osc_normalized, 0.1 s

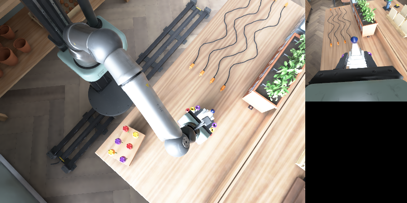R 691 68 286, 13 76 -64, 99 -16 1, 50. Base. Camera 632 -172 1038, -18 20 -96, 77 64 -1

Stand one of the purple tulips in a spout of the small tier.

[-0.034, -0.050, 0.009, 0.005, 0.005, -0.035, 0.10, 0.000, 0.000, 0.000]
